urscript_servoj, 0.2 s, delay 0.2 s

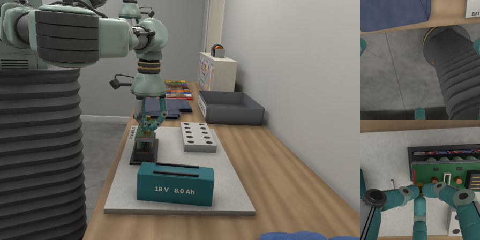R joints 81 83 -81 130 -127 109 158, 331 -396 124, 0 0 -100, 84 54 0, 6, tips 0 -10 144, 10 6 145, -11 6 145. L joints 115 28 -87 102 -108 123 -56, 441 102 330, 0 0 -100, 0 -100 0, 142, tips 0 82 147, 71 -41 147, -71 -41 147. Torso joints 396. Base. Camera 60 -1074 379, 46 83 -30, 88 -47 6
servoj([1.4065, 1.4494, -1.4215, 2.2630, -2.2132, 1.9109, 2.7638]) # right
rq_move(243) # right
set_thumb([0.000, -0.010, 0.144]) # right
set_index([0.010, 0.006, 0.145]) # right
set_middle([-0.011, 0.006, 0.145]) # right
servoj([1.9998, 0.4918, -1.5214, 1.7806, -1.8895, 2.1470, -0.9816]) # left
rq_move(0) # left
set_thumb([0.000, 0.082, 0.147]) # left
set_index([0.071, -0.041, 0.147]) # left
set_middle([-0.071, -0.041, 0.147]) # left
set_torso([0.396])
set_base([0.000, 0.000, 0.0000])

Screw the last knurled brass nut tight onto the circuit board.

servoj([1.4851, 1.4479, -1.5056, 2.2574, -2.2000, 1.8960, 1.7668]) # right
rq_move(215) # right
set_thumb([0.000, -0.020, 0.147]) # right
set_index([0.016, 0.010, 0.147]) # right
set_middle([-0.017, 0.010, 0.147]) # right
servoj([1.9960, 0.4930, -1.5216, 1.7837, -1.8911, 2.1440, -0.9788]) # left
set_torso([0.398])
set_base([0.000, 0.000, 0.0001])
